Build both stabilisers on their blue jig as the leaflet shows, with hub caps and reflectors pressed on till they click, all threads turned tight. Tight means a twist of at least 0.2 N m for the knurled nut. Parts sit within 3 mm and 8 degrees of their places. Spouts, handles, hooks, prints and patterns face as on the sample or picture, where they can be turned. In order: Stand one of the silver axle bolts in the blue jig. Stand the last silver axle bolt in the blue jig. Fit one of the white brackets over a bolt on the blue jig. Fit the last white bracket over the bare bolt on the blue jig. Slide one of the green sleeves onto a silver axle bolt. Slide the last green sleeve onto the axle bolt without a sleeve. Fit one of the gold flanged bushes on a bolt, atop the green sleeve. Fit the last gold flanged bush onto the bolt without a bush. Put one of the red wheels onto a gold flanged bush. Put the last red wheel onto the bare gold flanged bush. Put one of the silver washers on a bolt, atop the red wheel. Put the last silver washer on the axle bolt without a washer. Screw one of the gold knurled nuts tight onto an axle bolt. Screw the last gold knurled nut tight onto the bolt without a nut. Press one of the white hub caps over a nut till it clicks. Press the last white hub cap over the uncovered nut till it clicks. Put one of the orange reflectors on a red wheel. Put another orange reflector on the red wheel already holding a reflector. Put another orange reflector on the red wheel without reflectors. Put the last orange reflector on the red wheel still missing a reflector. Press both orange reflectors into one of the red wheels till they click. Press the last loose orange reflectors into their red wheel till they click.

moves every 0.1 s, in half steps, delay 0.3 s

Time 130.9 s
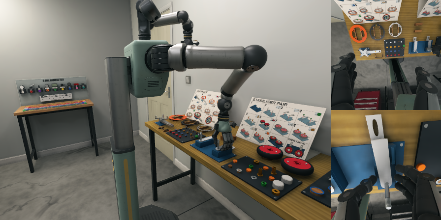C514 R573611475493599489550494413037t500471644i523529646m500526647r477527647e581494425 L539491586499600500535500406126t500576645i523426647m500426647r477426647e467421607

hold
Rt500501501
Ri500499500
hold
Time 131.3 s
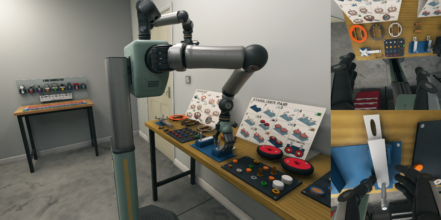C514 R573611474493599489549494413039t500471645i523528647m500527647r477527647e580494423 L539490586499600500535500406126t500576645i523426647m500426647r477426647e467421607

R496498503t500501500
R491498509
R492498511t500501500
hold
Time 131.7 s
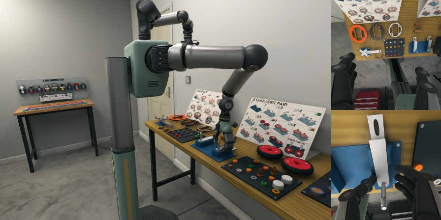C514 R574611474493599489549494413038t500471645i523527647m500527647r477527647e580494423 L539491586499600500535500406126t500576645i523426647m500426647r477426647e467421607

Rt500500499
hold
Rt500499500
R498486498
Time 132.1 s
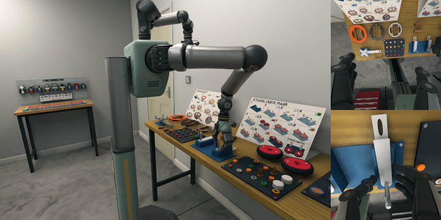C514 R573611475493599489549494413037t500472645i523527647m500527647r477527647e581494424 L539491586499600500535500406126t500576645i523426647m500426647r477426647e467421607

R498468500
R498444500
R497424496498500500500t500501500m500499500r500499500e496452488
R502426484498506498500t500504500i500496500m500496500r500496500e492452473
R507446467500516498500t500503499i500498500m500498500r500498500e484466458
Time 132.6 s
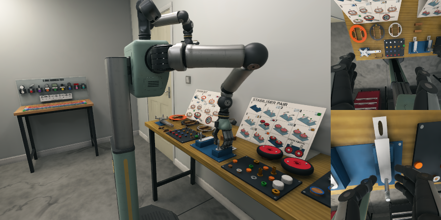C514 R573606475493599489549494413038t500471645i523527647m500527647r477527647e580492423 L539491586499600500535500406126t500576645i523426647m500426647r477426647e467421607

R513478448500526498500t500501500i500499500m500499500r500499500
R521502434502530498500t500503500i500498500m500498500r500498500
R526516428502534498500t500505499i500497500m500497500r500497500
R524520428499534496500t500500501i500499500m500499500r500499500
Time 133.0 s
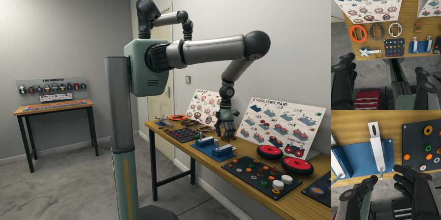C514 R574593471493599490542494410033t500473645i523525647m500524647r477525647e578483417 L539491587499600500535500406126t500576645i523426647m500426647r477426647e467420607

R522520428499534496500t500501500
R522520430499536496500t500507498i500496499m500496499r500496499
R524520430499536496500t500501500i500499500m500499500r500499500
R524518430499534496500e463524451
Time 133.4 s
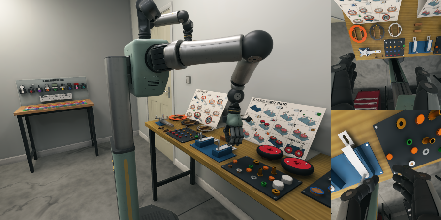C514 R579596455493599492518493402029t500476645i523523647m500523647r477523647e571485402 L539490586499600500535500406126t500576645i523426647m500426647r477426647e467420607

R524518428499534496500e461522455
R524518428499534496500e466512462
R524518430499536494500
R523518432497534496500
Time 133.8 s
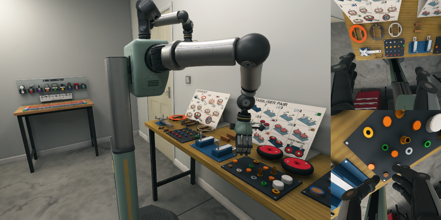C514 R584600441493600493494493400026t500478644i523522646m500521646r477521646e563489390 L539491586499600500535500406126t500576645i523426647m500426647r477426647e467420607

R523518432497534496500
R525518432497534496500
R523518432497534496500
R521518436497532496500
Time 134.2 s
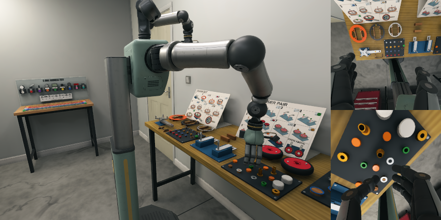C514 R591605423494600494465492407027t500477645i523522646m500521646r477522646e555492382 L539490586499600500535500406126t500576645i523426647m500426647r477426647e467420607

R516516453498524498500
R508516473500514498500
R503512490500506498500
R499506496
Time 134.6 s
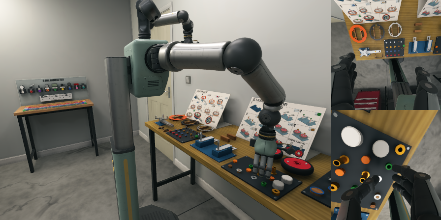C514 R596610408495600493443492418027t500477645i523522646m500521646r477522646e551493378 L539490586499600500535500406126t500576645i523426647m500426647r477426647e467420607

hold
hold
hold
hold
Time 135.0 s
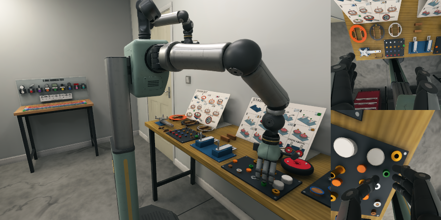C514 R597612406495600494440492421027t500477645i523522646m500521646r477522646e551494378 L539491586499600500535500406126t500576645i523426647m500426647r477426647e467420607

hold
R496496503
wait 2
R494506501498502500500
R492516499t500502500i500499500m500499500r500499500
R494522499t500505500i500495500m500495500r500495500
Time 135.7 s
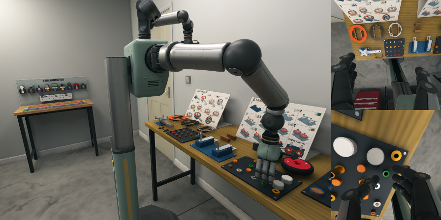C514 R596612406495600493440492421027t500477645i523522646m500521646r477522646e551494378 L539490586499600500535500406126t500576645i523426647m500426647r477426647e467420607

R496524501
R496518501t500505500i500495500m500495500r500495500
R498508500t500505500i500495500m500495500r500495500
Rt500502500i500499500m500499500r500499500
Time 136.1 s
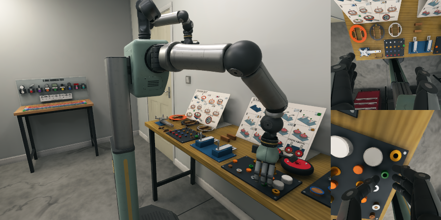C514 R596615405495600493439491421025t500478645i523521646m500520646r477521646e552495379 L539490586499600500535500406126t500576645i523426647m500426647r477426647e467420607

R496500501t500505498i500498499m500498499r500498499
Rt500509496i500497498m500496498r500497498
Rt500510496i500496498m500494498r500496498
Rt500508497r500496499
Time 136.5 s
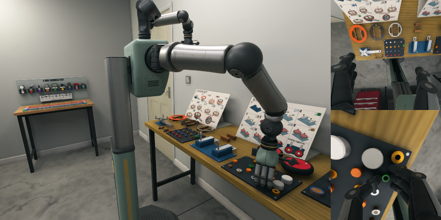C514 R596618405495600493439491421016t500483645i523515646m500516647r477515647e553496380 L539491586499600500535500406126t500576645i523426647m500426647r477426647e467420607

Rt500506498i500498500m500492498
R498496500
Ri500499500m500491497
R498488500i500499500
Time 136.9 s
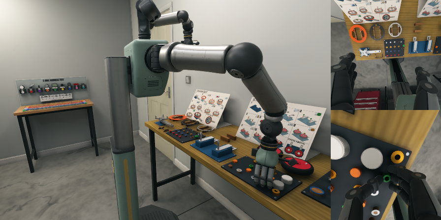C514 R596618405495600493439491421013t500486643i523512645m500517647r477512645e553496380 L539490586499600500535500406126t500576645i523426647m500426647r477426647e467420607

R498472502i500499500m500490497
R497450505
R495426507
R485424524500492500500
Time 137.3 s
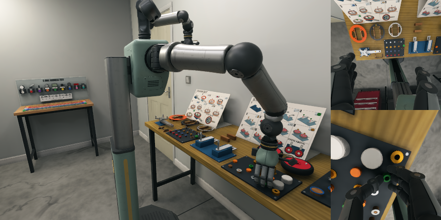C514 R596617405495600493439491421013t500486643i523511645m500517647r477510645e552496380 L539491586499600500535500406126t500576645i523426647m500426647r477426647e467420607

R471442555500480500500
R463462578498472500500
R458478587498470500500
R455486593500470500500
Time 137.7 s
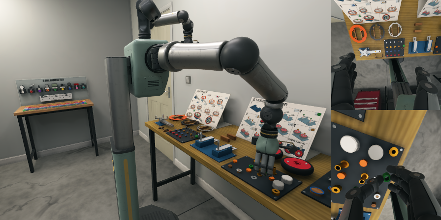C514 R594604408496600493441492420013t500486643i523511645m500517647r477510645e548493376 L539490586499600500535500406126t500576645i523426647m500426647r477426647e467420607

R454486591500470500500
R454486591500468500500
R452486592500468502500e554492551
R454486589500470502500e554492555
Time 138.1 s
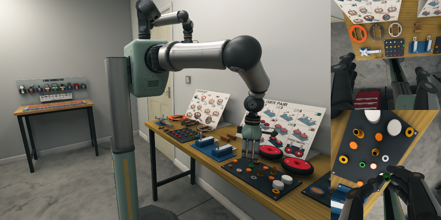C514 R586599426497600492459491409013t500486643i523511645m500517647r477510645e552492379 L539491586499600500535500406126t500576645i523426647m500426647r477426647e467420607

R456486591502470500500e554496565
R456488589500470500500e557496571
R454486591500468500500e559492587
R454486591500468500500e557478599 Le504500501
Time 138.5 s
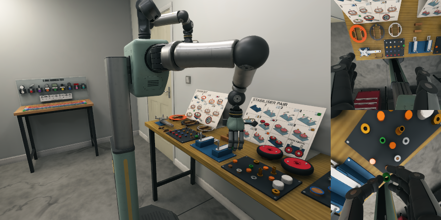C514 R577596446499600491482491402013t500486643i523511645m500517647r477510645e562491389 L539490586499600500535500406126t500576645i523426647m500426647r477426647e467420607

R456486587500470502500e549474602
R454486589500470502500
R454486589500470500500t500505499m500489496r500499500e534482614
R456486587502468500500e523474620
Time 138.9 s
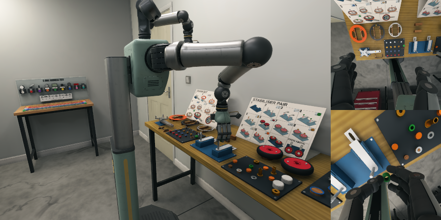C514 R569594464501600491503491400013t500486643i523511645m500517647r477510645e575489408 L539490586499600500535500406126t500576645i523426647m500426647r477426647e467420607

R458486587500468500500e515476619
R458490585500470500500
R461494582502472500500t500507498i500499500
R468504561502480502500
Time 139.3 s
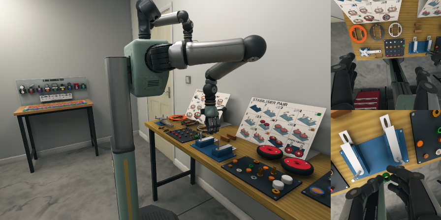C514 R559590487503600492529492405013t500486644i523511645m500516647r477510645e582484433 L539491586499600500535500406126t500576645i523426647m500426647r477426647e467420607

R482516533500488502500
R495520509t500506498
R498514500t500505498m500491497
R497506496502500500500i500501501m500492498r500501501
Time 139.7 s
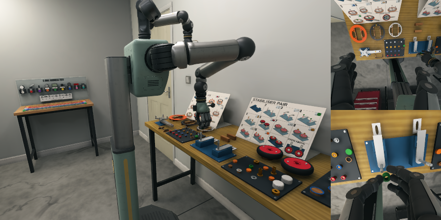C514 R551590504504600493548492412013t500486644i523510645m500516647r477509645e583483455 L539491587499600500535500406126t500576645i523426647m500426647r477426647e467420607

Rt500504499
Rt500503499
Ri500501500m500493497r500501500
Rt500502499m500494498
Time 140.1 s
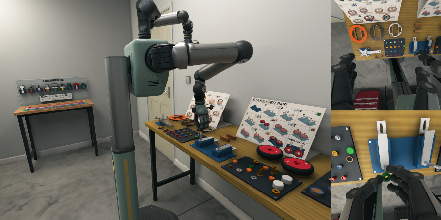C514 R550593506504600493550492413013t500486645i523510645m500516647r477510645e583486457 L539491586499600500535500406126t500576645i523426647m500426647r477426647e467420607

Ri500502500m500495498r500502500
hold
R501500496t500504499i500501500m500493498r500500501
Rt500506498i500499500r500499500
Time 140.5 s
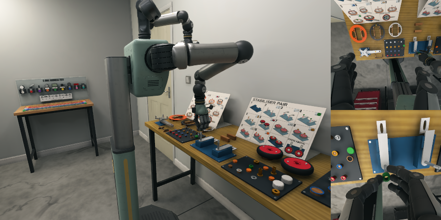C514 R550593506504600494550493413014t500485645i523511646m500516647r477511645e583486457 L539491587500600500535500406126t500576645i523426647m500426647r477426647e467420607

Rt500507497i500498499m500492497r500498499
Rr500498499
Rt500505498i500499500m500493498
R498500498m500492497
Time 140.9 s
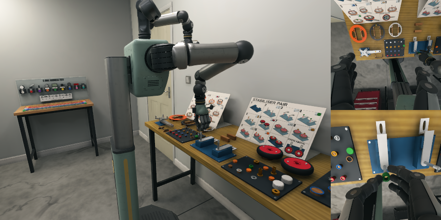C514 R550593505504600494550493413014t500484645i523512646m500516647r477512646e583486456 L539491586499600500535500406126t500576645i523426647m500426647r477426647e467420607

R498510498498500498500t500506498i500499500m500491497
R498522498t500505498
R498530498498500498500
R498532498
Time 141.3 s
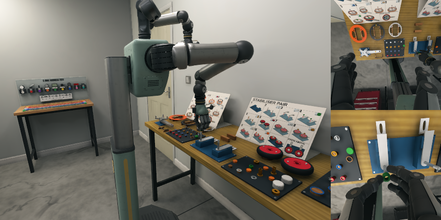C514 R550593505504600494550493413013t500485644i523511645m500516647r477510645e583486456 L539491586499600500535500406126t500576645i523426647m500426647r477426647e467420607

R498534498
R498534498
R498534498t500504499
R498532498i500501500
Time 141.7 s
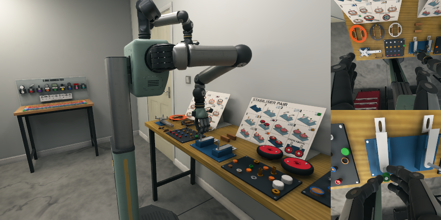C514 R550599505505600492549490414013t500485644i523510645m500516647r477510645e583490459 L539491587499600500535500406126t500576645i523426647m500426647r477426647e467420607

R500524498
R498516500
R498508498m500493498r500501501
Rt500504499
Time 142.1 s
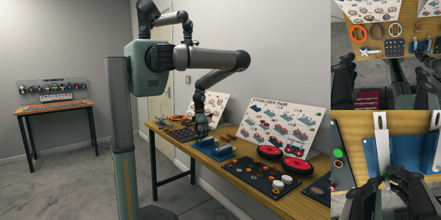C514 R550607505505600492549490414013t500485645i523510645m500516647r477510645e582496460 L539491586499600500535500406126t500576645i523426647m500426647r477426647e467420607

hold
hold
Rt500502499m500497499
R500498498t500500499m500500501
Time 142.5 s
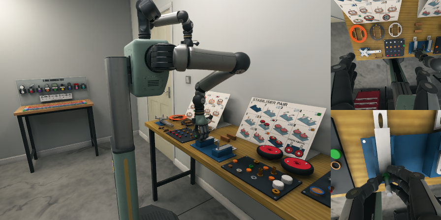C514 R550609505505600492550490414013t500485645i523511645m500516647r477511645e582498460 L539491587500600500535500406126t500576645i523426647m500426647r477426647e467420607

Rt500499500i500501500m500501500
R498498498r500501500
Rt500499500i500502500m500501499r500502500
Rt500498500i500502500m500501500
Rt500494500i500506500m500505500r500506500
Rt500493500i500508501m500506500r500508500
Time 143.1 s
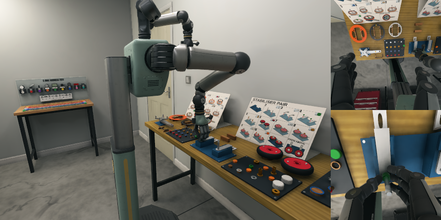C514 R550609505505600492550490414016t500484645i523511645m500517648r477511646e582498460 L539491587499600500535500406126t500576645i523426647m500426647r477426647e467420607

Rm500504500r500508501
Rt500497500i500505501
hold
R500486498r500502500
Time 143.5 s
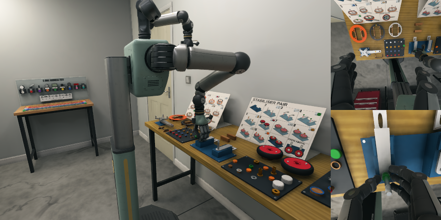C514 R550609505505600492550490414024t500479645i523516645m500521647r477516646e582498460 L539491586499600500535500406126t500576645i523426647m500426647r477426647e467420607

R500466498
R498440498e505452493
R498420498
R503430490500510500500
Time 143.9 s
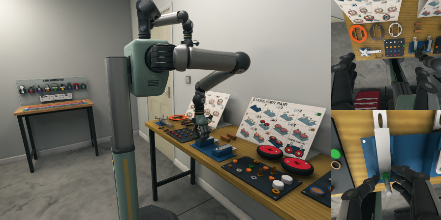C514 R550608505505600492550490414028t500477645i523521646m500523647r477521647e582497460 L539491587499600500535500406126t500576645i523426647m500426647r477426647e467420607

R509462480500524500500
R516484473500532500500
R520496471500534500500
R520500469500536502500
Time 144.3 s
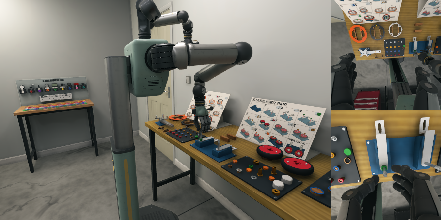C514 R550594505505600492547491412028t500477645i523521646m500523647r477522647e583486457 L539491587500600500535500406126t500576645i523426647m500426647r477426647e467420607

R518500469502536500500
R518498471502536500500
R518498471500536500500
R518498471500536500500
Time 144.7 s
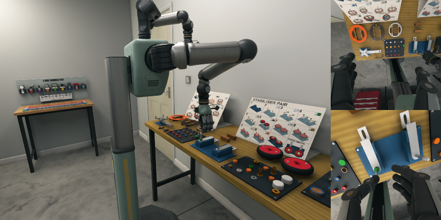C514 R555592499502600491523491403028t500477645i523521646m500523647r477522647e583486448 L539491586499600500535500406126t500576645i523426647m500426647r477426647e467420607

R518498473500536500500
R518498473500536500500
R518500471500536500500e495496462
R518500469500536500500
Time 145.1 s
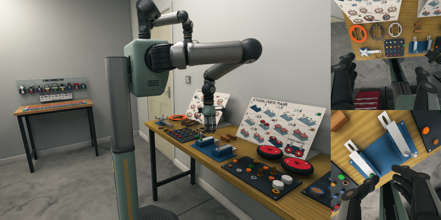C514 R559592492500600492496492400028t500477645i523521646m500523647r477522647e583486438 L539491586500600500535500406126t500576645i523426647m500426647r477426647e467420607

R518498471500536500500
R518498471500536500500
R518498471500536500500
R518498471500536498500
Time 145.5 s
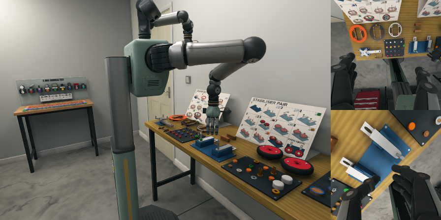C514 R564592486498600492469492405028t500477645i523521646m500523647r477522647e582486430 L539491586499600500535500406126t500576645i523426647m500426647r477426647e467420607

R518498473500536498500
R518498473500536500500
R518500471500536500500
R518500471500536500500
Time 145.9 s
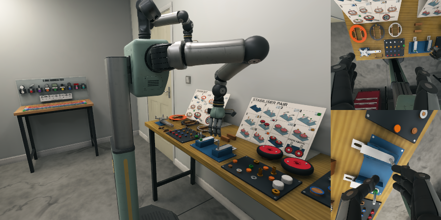C514 R568592480496600493444492418028t500477645i523521646m500523647r477522647e580486421 L539491586499600500535500406126t500576645i523426647m500426647r477426647e467420607

R518498473502536500500
R518498473502536500500
R518498471500536500500e486494476
R518498471500536500500e486494474
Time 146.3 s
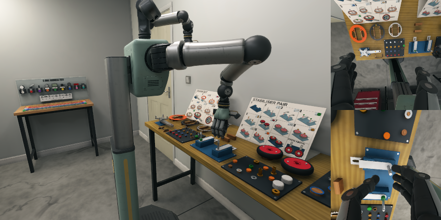C514 R572592474494600494426492433028t500477645i523521646m500523647r477522647e577487412 L539491586499600500535500406126t500576645i523426647m500426647r477426647e467420607

R518498473500536498500
R518498473500536500500
R518498473500536500500
R518498473500536500500
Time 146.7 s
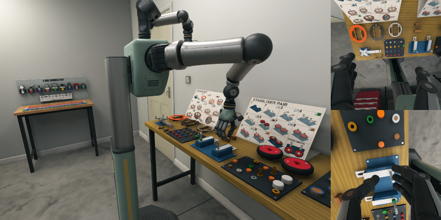C514 R577592467493600497409492459028t500477645i523521646m500523647r477522647e573487405 L539490586499600500535500406126t500576645i523426647m500426647r477426647e467420607

R518498471500536500500
R518498473500534500500
R518498473500536500500
R518500473500536500500
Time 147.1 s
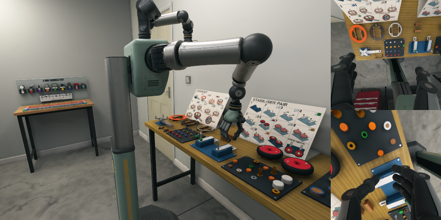C514 R581592461492600499401492486028t500477645i523521646m500523647r477522647e569488399 L539491586499600500535500406126t500576645i523426647m500426647r477426647e467420607

R516500473500536498500
R516498473500536498500
R518498471500536500500
R518498473500536500500
